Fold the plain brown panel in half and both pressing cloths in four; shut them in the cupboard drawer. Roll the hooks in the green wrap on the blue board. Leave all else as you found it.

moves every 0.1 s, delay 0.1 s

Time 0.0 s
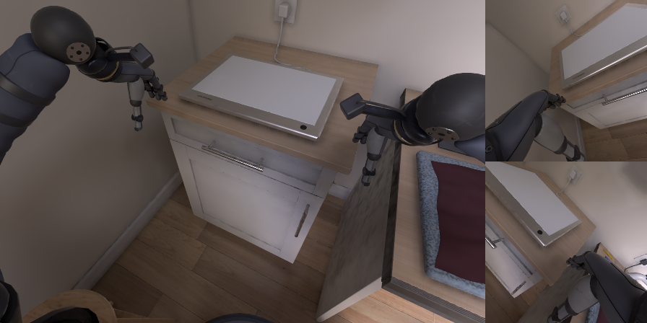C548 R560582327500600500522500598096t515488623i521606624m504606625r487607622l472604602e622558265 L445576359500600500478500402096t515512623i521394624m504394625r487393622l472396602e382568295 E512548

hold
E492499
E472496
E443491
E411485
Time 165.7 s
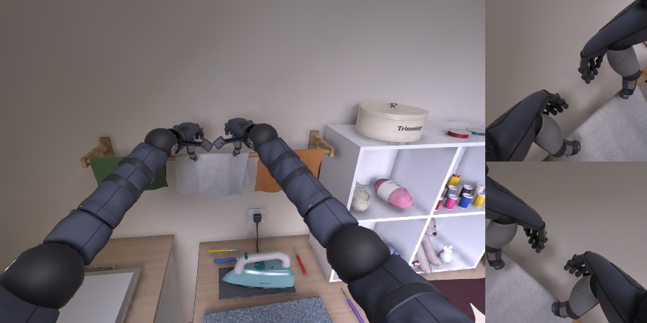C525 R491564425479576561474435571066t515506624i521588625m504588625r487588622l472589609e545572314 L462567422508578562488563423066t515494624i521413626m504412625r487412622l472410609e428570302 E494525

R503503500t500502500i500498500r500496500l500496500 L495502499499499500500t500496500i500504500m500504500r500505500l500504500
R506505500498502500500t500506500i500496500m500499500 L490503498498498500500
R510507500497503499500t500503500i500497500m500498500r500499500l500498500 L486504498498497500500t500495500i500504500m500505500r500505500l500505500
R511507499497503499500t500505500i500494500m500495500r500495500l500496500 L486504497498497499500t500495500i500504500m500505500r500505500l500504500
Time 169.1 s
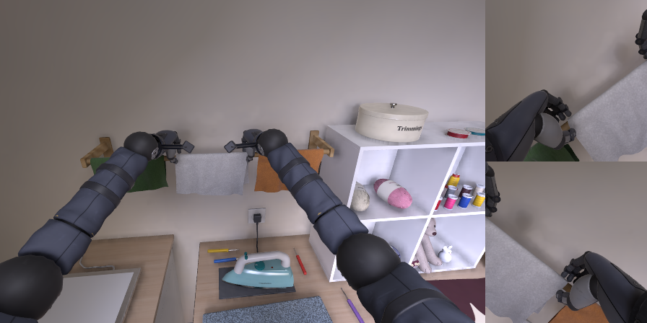C525 R503574425488584553482445582024t515527625i521567626m504567625r487566622l473569609e550576314 L445573419501583555500555417024t515472625i521434626m504433626r487433622l472431609e420573300 E494525

R499495497t500499499i499497498m500501500r500502500l500502500 L501494497t500502500i500498500m500499500r500498500l500499500
R499493496i499498499 L502492496
R499493495501500500500i500501500 L503493496
R497497497507500501500t500499500i500503501 L505496499498500500500
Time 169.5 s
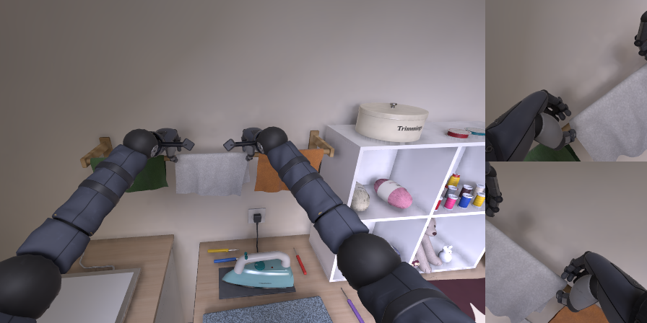C525 R503572423488584553482446582024t515527624i520564624m504568625r487568622l473570609e550576314 L445570418501583555500555417027t515474625i521432626m504433626r487432622l472430609e420573300 E494525

R495502498513499503500i501503501 L507499503496500501500
R495505499516498504500 L509501506496501501500
R495505500517498504500i500501500 L510502507496501500500
R494505500517499504500 L509501506496501500500
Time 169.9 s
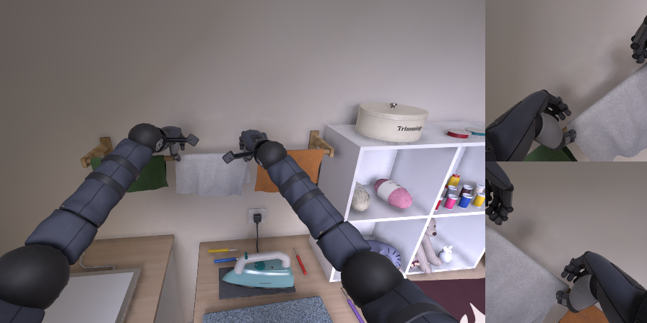C525 R501572423484572568483431570026t515526624i521567625m504568625r487568622l473571609e553584311 L448570419501586551499551414027t515474625i521432626m504433626r487431622l472430609e423570302 E494525

R493504499515499504500 L508500505496501500500
R495503500510499502500 L504502503
R497503502 L502504503
R499503504 L500506503
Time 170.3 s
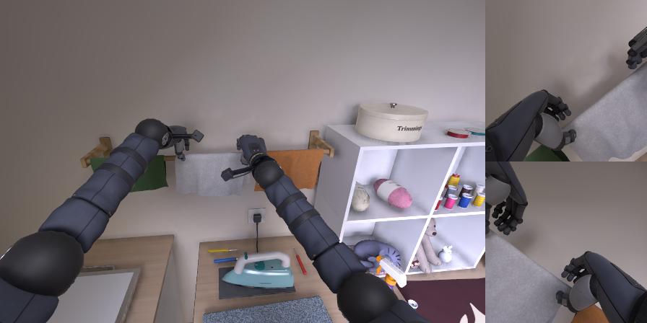C525 R499573424480558579485418556026t515526624i521567625m504568625r487568622l473571609e551593308 L451571421501588547498547412027t515474625i521432626m504433626r487431622l472430609e429565303 E494525

R499503504 L500505503
R499503504 L500504502
R499503504 L500504502
R499503504 L500504502
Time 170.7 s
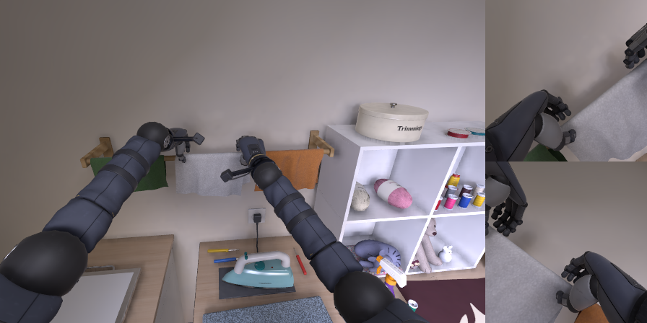C525 R498575426480558579485418556026t515526624i521567625m504568625r487568622l473571609e550592308 L451573422501588547498547412027t515474625i521432626m504433626r487431622l472430609e430565303 E494525

R499502503 L500504502
R500502502
L500501501
R500500500
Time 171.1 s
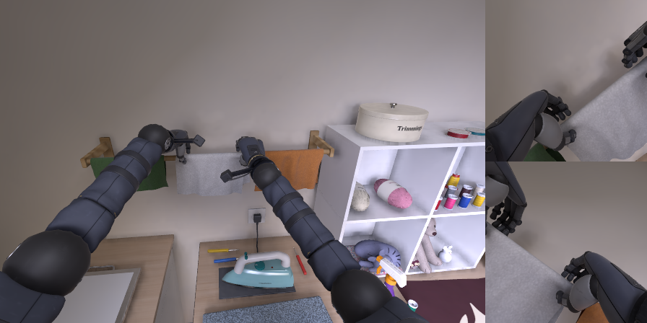C525 R498576427480558579485418556026t515526624i521567625m504568625r487568622l473571609e548592308 L451575423501588547498547412027t515475625i521432626m504433626r487431622l472430609e431564303 E494525

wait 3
Lt500499500
hold
Lt500499499
hold
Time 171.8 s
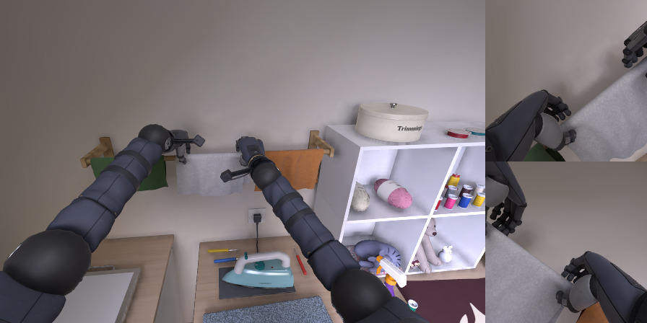C525 R498576427480558579485418556026t515526624i521567625m504568625r487568622l473571609e548592308 L451575423501588547498547412028t515475625i521432626m504433626r487431622l472430609e431564304 E494525

R500499499 L500499500
R500498498m500499500r500498500l500499500 L500498500i500502500m500502500r500501500l500501500
R501498498t500505500i500496500m500495500r500494500l500495500 Lt500496500i500506499m500506499r500505500l500505500
R501499498 Li500507499m500506499
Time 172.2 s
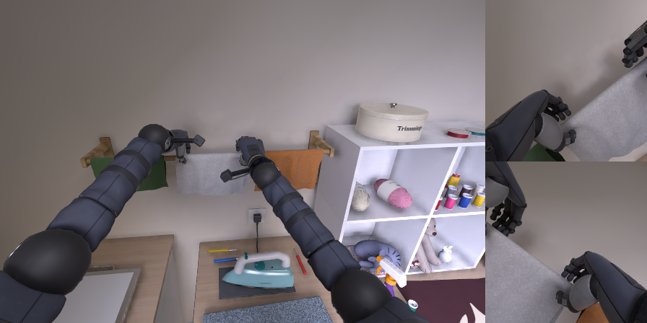C525 R498575427480558579485418556026t515526624i521567625m504568625r487568622l473571609e549592308 L451574423501588547498547412028t515475624i521432626m504433626r487431622l472430609e431564304 E494525

Ri500496500m500495500r500494500l500495500 Li500506500m500506500r500505500l500505500
R500500500t500504500i500496500m500495500r500494500l500495500 Lt500495500i500504500m500505500r500505500l500505500
Rt500505500i500496500m500495500r500494500l500495500 Lt500494500i500504500m500505500r500505500l500505500
Rt500506500i500495500m500494500r501494499l500495500 Lt500496500i500505500m500505500r500505500l500505500
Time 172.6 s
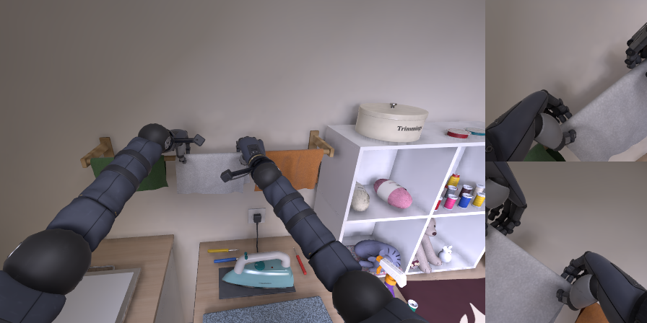C525 R498575426480558579485418556019t515529625i521563625m504562626r487560622l473564609e549592308 L451574423501588547498547412020t515475625i521440625m504440625r487438622l472436609e431564304 E494525

Rt500502499i500494500m500493499r501493499l500495500 Lt500498499i500506500m500506500r500506500l500505500
Ri500493500m501492499r501493499l500495500 Li500507499m500507499r500506500l500505500
Ri500492499m501497498r500493499l500495500 Li499508499m500508499r500506500l500505500
Ri500491499r500498499l500495500 Lt501494499i499504498m500503498r500507500l500507500
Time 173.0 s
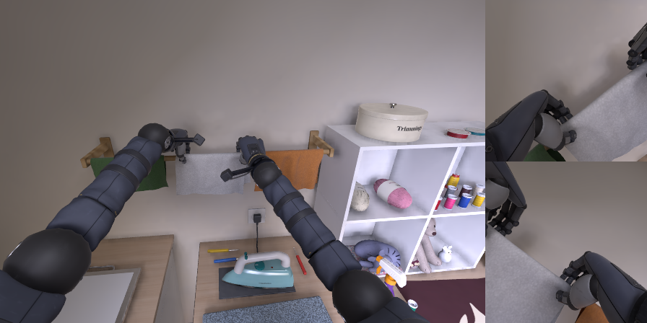C525 R498574426480558579485418556018t515526625i521560627m503559627r487557623l473558609e549592309 L451574423501588547498547412018t515476625i522442626m504444627r487445622l472443609e431564304 E494525

Rt500507499i500494498m500496498r500496498l500495500 Lt501489498i499506497m501504497
Rt501511498i499492497m500495499 Lt501485497i499508497m501506497
Rt501514497i499491496m500494498 Lr501505498
Rm500494498 Ll500501500
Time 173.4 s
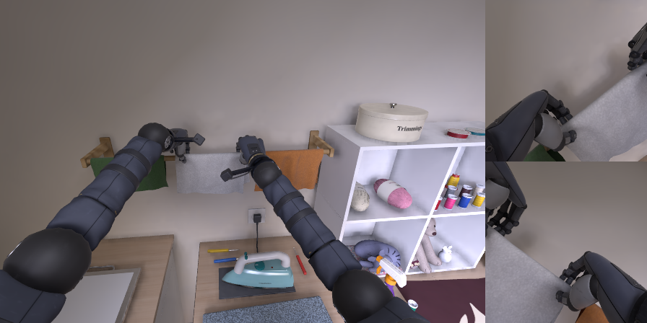C525 R498574426480557579485418555017t515526625i521559627m504558626r487556623l473552609e549592309 L451573423501588548498548412017t515476625i521443626m504444626r487447624l472450609e431564304 E494525

hold
hold
hold
hold
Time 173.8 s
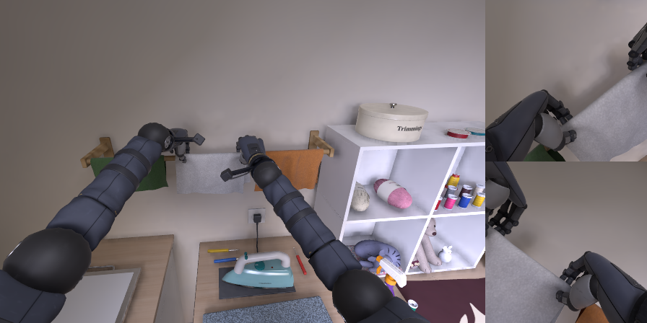C525 R498574426480557579485418555017t515526625i521559626m503558626r486556623l473551609e549592309 L451573423501588548498548412017t515475625i521443626m504444627r487447624l472450609e431564304 E494525

hold
hold
hold
hold
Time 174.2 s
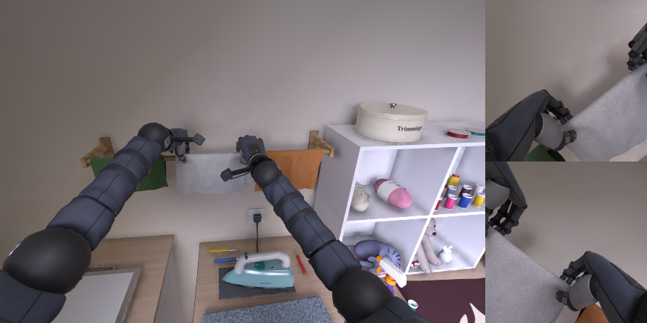C525 R498574426480557579485418555017t515526625i521559626m503558626r486556623l473551609e549592309 L451573423501588548498548412017t515475625i521443626m504444627r487447624l472451609e431564304 E494525

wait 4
R501503499 L500502499
hold
R501503499 L500501499
R501502498 L500500498
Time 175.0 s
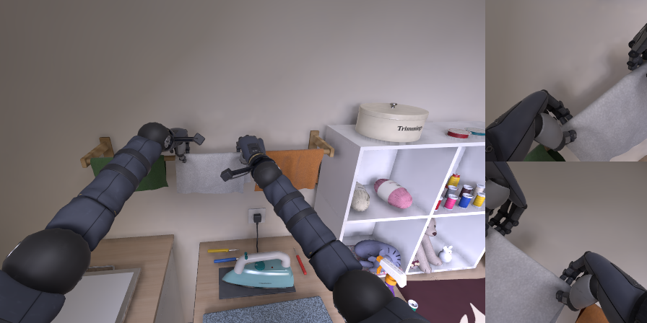C525 R498574426480558579485418556017t515526625i521559626m503558626r486556623l473551609e549592308 L451573423501588548497548412016t515475625i521443626m504444627r487448623l472451609e431564303 E494525

hold
R501501497 L500499498t501486497
hold
R501501497 L500499498
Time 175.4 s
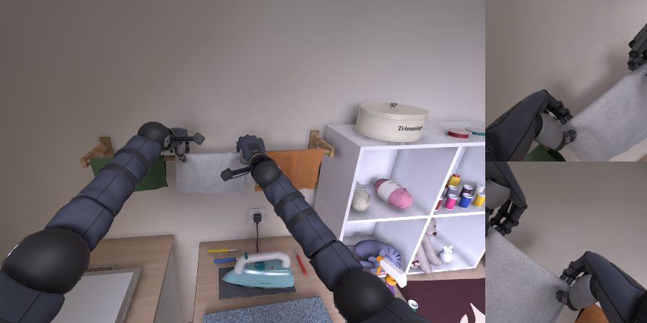C525 R498574425480558579485418556016t515527625i521559626m503558627r486556623l473551609e550592308 L451573423501588547498547412016t515475625i521444626m504445627r487448623l472451609e431564303 E494525

R501501497 L500499498t501486497
R501501497 L500499498t500488498i500507498
R501502499
R501503502i500495499r501499500 L499503502t500493499i500504499
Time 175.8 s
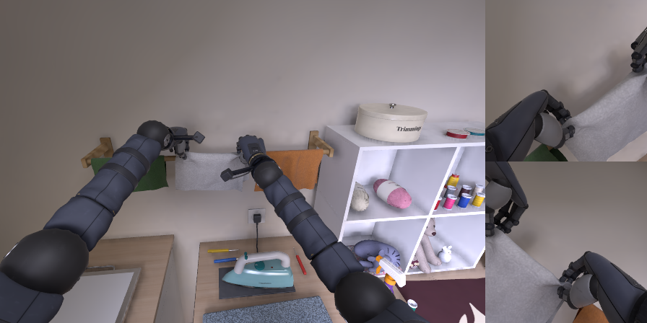C525 R498573425480557579485418556003t516536623i521553624m504555625r487553621l473551609e550593309 L451571422501588548498548412003t516466623i521449625m504448625r488452622l472451609e430564304 E494525

R501503502l500499500 L499502502t500494499i500504499m500504499
R501503501m500496499 L499502501i500504499
R501503501t500504499i500497499 L499502501t500493498i500505499m500504499
R501502501i500496499l500499500 L499501501t500493498
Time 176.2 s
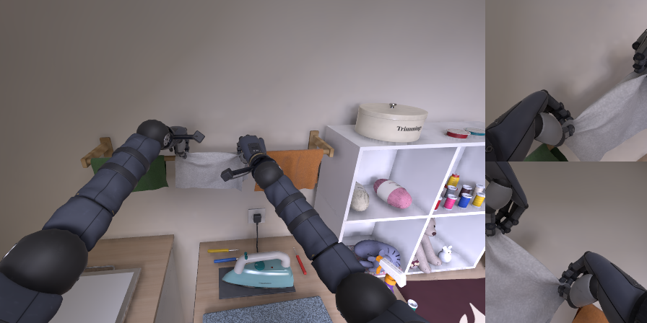C525 R498573424480557579485418556001t516537623i521552625m503555625r488552621l473550609e550593308 L451571422501588547498547412001t515465624i521449625m504449626r488452622l472451609e430564304 E494525

R501502500m501496499 L499501500t500492498m501504498r500501500
L499501500i499506498m501504498
R501502500t500505499l500499500 L499500500
R500501499 Lm500504499
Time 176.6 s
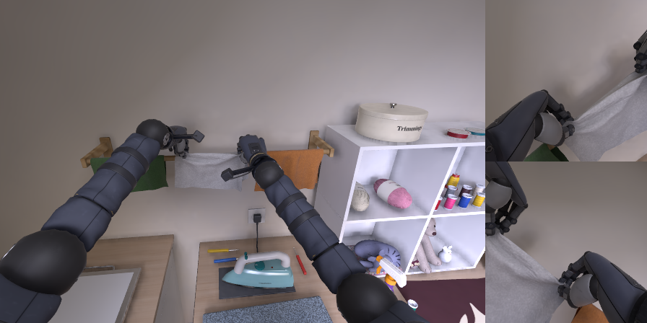C525 R499573424480558579485418556001t516537623i521551625m504554626r488552621l473549609e551593308 L451571422501588547498547412000t515465624i521449626m504450625r488453622l472451609e430564304 E494525

R500501499i499496499m500495499 L499499500r500501500
Rt500506498m500495498 Lt501491498m500504499
R501500499i499495498 L500499499i500506498
L500499499m500504498
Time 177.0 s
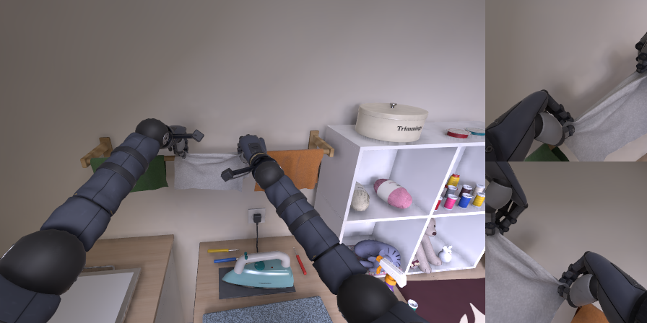C525 R499573423480558579485418556001t516536624i521551625m504553626r488552621l473549609e551594308 L451571421501588547498547412000t515465624i521450626m504451626r488454622l472451609e429564303 E494525

R501500499 L500499499t501490497
Li499507497m500505498
L500499500
hold
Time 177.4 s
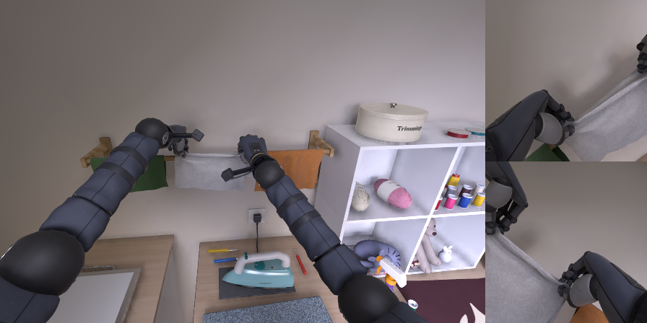C525 R499573423480558579485419556000t516536623i521551625m504551625r488552621l473549609e552594308 L451570421501588547498547412000t515465624i522450625m504452626r488454622l472451609e429564303 E494525

hold
hold
hold
hold
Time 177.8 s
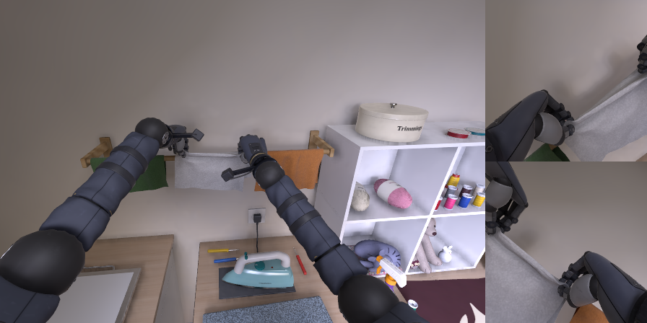C525 R499572423480558579485418556000t516536623i521551625m504551625r488552621l473549609e552594308 L451570421501588547498547412000t515465624i522450625m503452626r488454622l472451609e429564303 E494525

L501499499
hold
hold
hold
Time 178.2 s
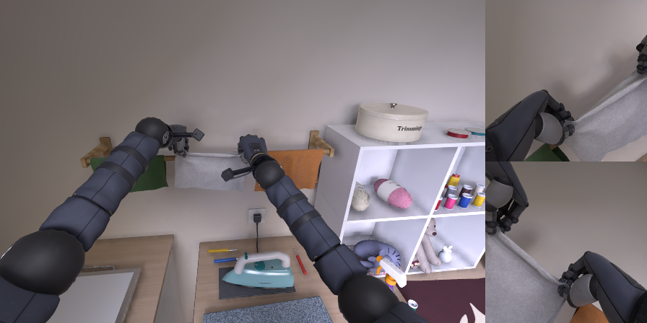C525 R499572423480558579485418556000t516536623i521551625m504551625r488552621l473549609e552594308 L451570421501588547498547412000t515465624i522450625m503452626r488454622l472451609e429564303 E494525

hold
hold
hold
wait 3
R500495497498500500500t500509497i500494498m500497499r500499500 L500496496501500500500t501488496i499508497
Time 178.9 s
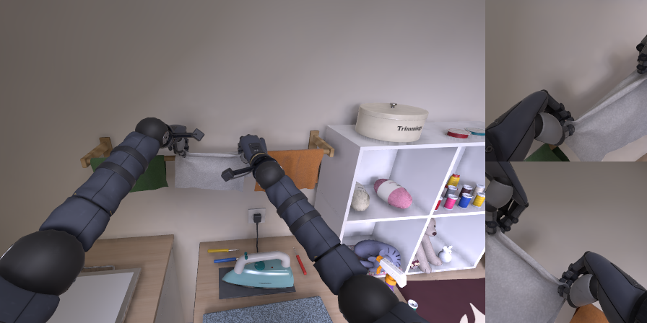C525 R499572423480558579485418556000t516536623i521551625m504551625r488552621l473549609e552594308 L451570421501588547498547412000t515465624i522450625m503452626r488454622l472451609e429564303 E494525

R501491494496499499500t501518494i499489496m500494498r500498499e510491504 L501493492503500500500t502479493i498513495m501506497r500501499
R501487493495499499500t502525489i499485493m501493496r500497499e511488505 L501491490504501500500t503472488i497517492m501509495r501502498
R501487492495500499500t502526489i499485493m501493496 L500490490503501500500
R500488492495500499500i499484493m501492496 L501490490503501500500t503472488i497518492
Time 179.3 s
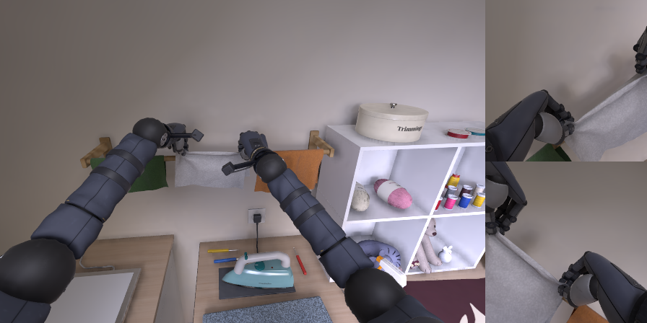C525 R499569420480562576484422560000t516537624i520551625m504550625r488550621l473549609e554591309 L451567418502586551497551414000t516463624i522450626m503454625r488456620l472451609e425567302 E494525

R501488493494499498500r500499500 L501491490504500500500
R501489493494499498500 L501491490504500500500r500499500e487506496
R501489492495499499500t502526488i497484493m500491496r500499500 L501491490503501500500
R501492488496499499500i496484493 L501493486502501500500i498519491
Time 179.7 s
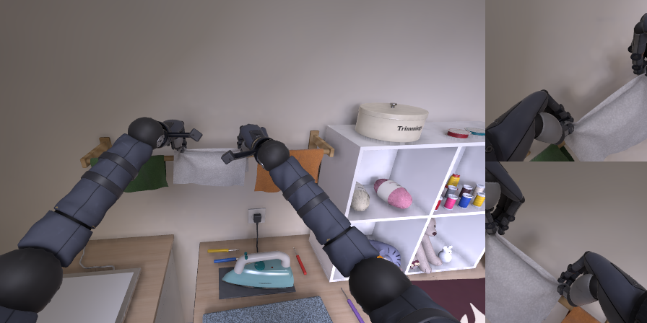C525 R499564417481569570482428567000t517537624i523551626m505551625r488549621l473549609e556587310 L452563414502583555497555417000t515463624i521449626m503454625r489456619l472451609e420570301 E494525

R502493485497499499500t502527488i497483493r500499500 L501496482502501500500
R502496483497500499500 L502498481502501500500
R502496483497500499500i499482492m500491496r500499500 L502498481
R502497483497500499500t502529487 L503498481502500500500
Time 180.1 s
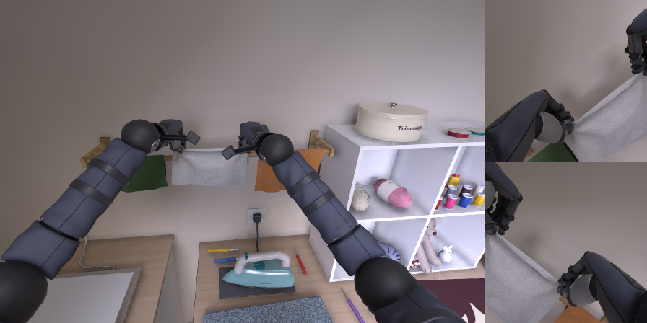C525 R500562410482573566480431570000t517537624i522550626m504549625r488547621l473549609e559587310 L453561406502581558496558419000t515462624i522449626m503454625r489455619l472451609e414575298 E494525

R502497483497499499500m501490495r500499499 L503498481
R502497483 L502498481502501500500
R502496483497499499500r500499500 L502497482
R502497483497500499500e508499499 L502498481501501500500
